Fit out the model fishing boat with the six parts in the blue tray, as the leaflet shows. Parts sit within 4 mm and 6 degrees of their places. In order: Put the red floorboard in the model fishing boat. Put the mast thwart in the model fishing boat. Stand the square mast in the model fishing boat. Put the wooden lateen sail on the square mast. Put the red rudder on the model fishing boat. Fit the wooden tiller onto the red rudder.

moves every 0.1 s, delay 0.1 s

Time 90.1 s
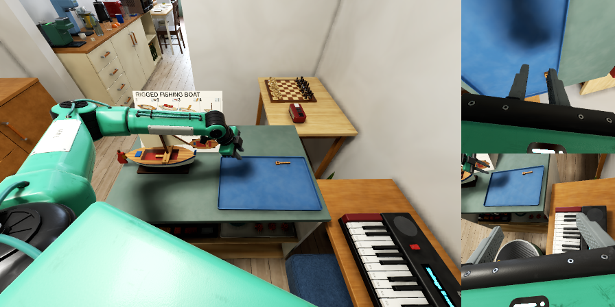C548 R631562264472566570596517522110e636598167 L515641378545588516524471593028e401575351 E523548

L553515511489493487500
L551516511488493487500
L549518512489493487500
L545518512490493488500
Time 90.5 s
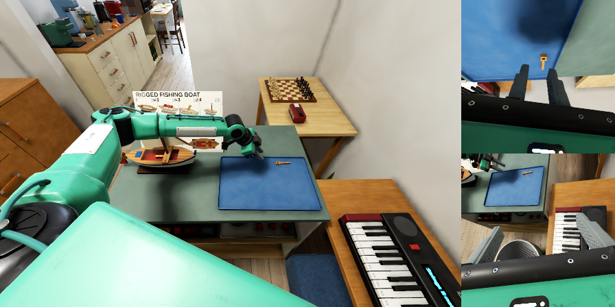C548 R631563264472566570596517522110e636599167 L538648382559581506510485598028e418584355 E523548

L537517510492494490500
L528516507493495492500
L517514505496496495500
L509510503498498496500
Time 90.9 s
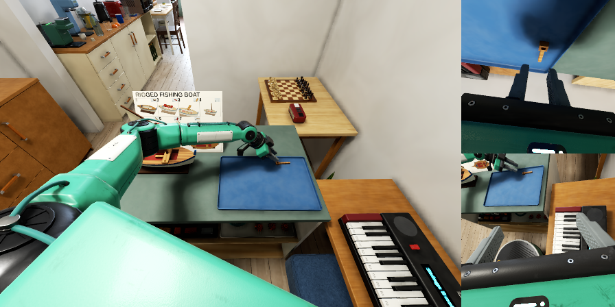C548 R631563264472566570596517522110e636599167 L555656385569572501500499600028e432595354 E523548

L503505501
hold
hold
hold
